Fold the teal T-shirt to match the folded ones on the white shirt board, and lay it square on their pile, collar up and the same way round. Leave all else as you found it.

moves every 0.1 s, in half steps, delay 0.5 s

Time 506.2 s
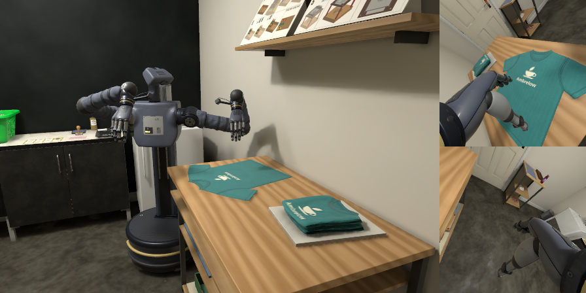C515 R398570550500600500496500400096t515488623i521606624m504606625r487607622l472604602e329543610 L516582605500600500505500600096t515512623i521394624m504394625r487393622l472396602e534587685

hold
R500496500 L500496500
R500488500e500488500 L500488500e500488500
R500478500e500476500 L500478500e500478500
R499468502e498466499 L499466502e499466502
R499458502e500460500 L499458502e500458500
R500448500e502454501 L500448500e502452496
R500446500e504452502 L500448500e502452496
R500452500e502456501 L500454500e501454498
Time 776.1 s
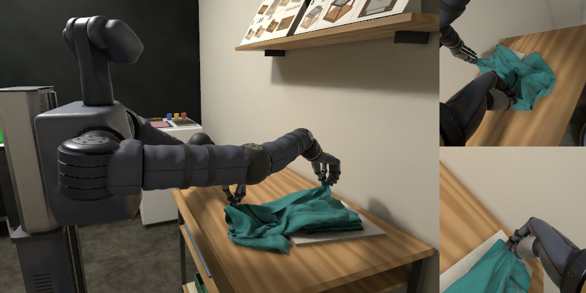C515 R591595484520598504582481554000t515542624i522549625m505550626r487547622l472549609e515552402 L509604462505600501402504521000t512457625i521449626m504452624r488453622l472451609e460586539

hold
R501492498499500497500 L499490497
R503484497501498494500 L498480495499500497500
R507478494501498494500 L498474495
R509478495501496494500 L499472493501502498500
R509476495501496494500 L499470493501502498500
R507478494501496494500 L497468492501502498500
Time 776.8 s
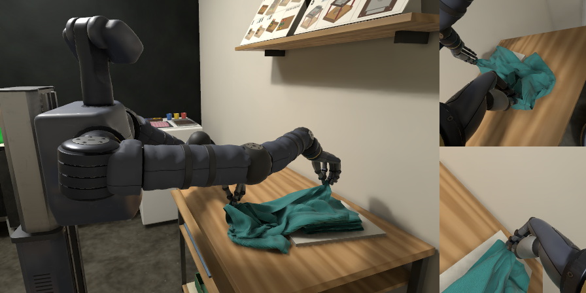C515 R591595484520598504582481554000t515542624i522549625m505550626r487547622l472549609e515552402 L508603462505600501402505522000t512457624i521449626m504452624r488453622l472451609e461586539

R508474492501496492500 L498466490501502498500
R508472491501496492500 L498464488502502496500
R509472489501498492500 L497464488
R508470491501496492500 L497464486501502498500
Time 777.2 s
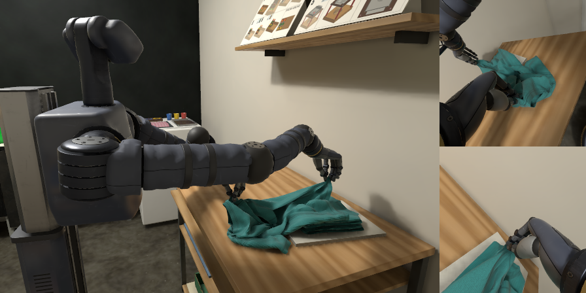C515 R592591483524597505580477555000t515542624i522549625m505550626r487547622l472549609e516550400 L508598460507600501403506522000t512457624i521449626m504452624r488453622l472451609e464584537

R509468489500496491500 L499462487502502496500e531464494
R509468489500496491500 L500460485502502496500e533448499
R510468487501496492500 L499460482502504496500e531442498
R509466484501496492500 L500460480500504496500e528440495
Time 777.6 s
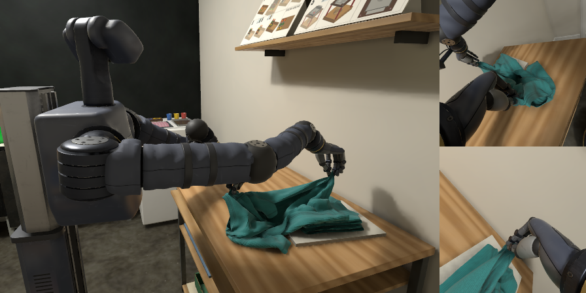C515 R594585482530595507577472557000t515542624i522549625m505550626r487547622l472549609e517549396 L508591458509600502403508524000t512457624i521449626m504452624r488453622l472451609e470581534

R508464482500496491500 L501458478501502494500e528438495
R508464482500494491500 L501456478502502494500e528436490
R510464478500494491500 L503458477502504494500e524436484
R509464475500496491500 L505458474502504496500e523436488
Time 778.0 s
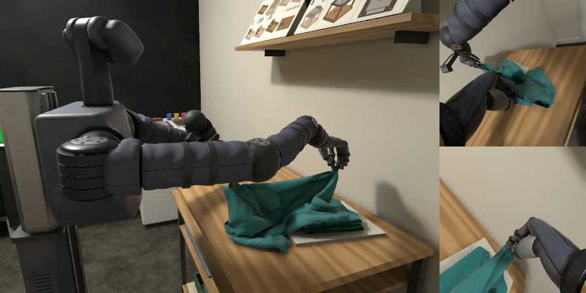C515 R597577479536593508573467560000t515543624i522549625m505550626r487547622l472549609e519546393 L508581455512599503404511526000t512457624i521449626m504452624r488453622l472451609e476571533

R507462473500496491500 L505458474502504496500e519430486
R507462473500496491500 L504456471501502494500e517430486
R506460470500496491500 L504456471501504494500
R507460468500496491500 L506456472501504494500e509434480
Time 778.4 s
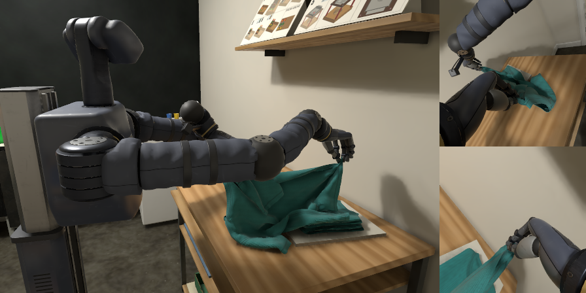C515 R599571476541591509569463562000t515543624i522549625m505550626r487547622l472549609e520543387 L508573451515599504405514528000t512457624i521449626m504452624r488453622l472451609e482558531

R507460468500494491500e502482466 L506458470502504494500e510438478
R507462468500494491500e500480465 L506456470502502494500
R508460466500496491500 L505458469501504494500
R508462466500496491500 L505460469501504492500
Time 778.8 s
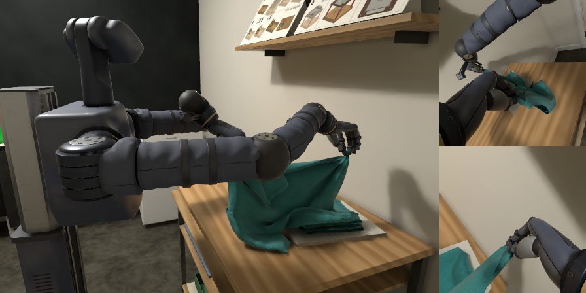C515 R601563470547588510565458564000t515543624i522549625m505550626r487547622l472549609e520540381 L510564445520598504406517530000t512457624i521449626m504452624r488453622l472451609e486544527

R510462467500494491500 L504458471503504493500
R509462469499494493500 L504456471503504493500e501450477
R507458468499496493500 L504458471503504493500e494438480
R506456470499496493500 L504458471503504493500e494446478
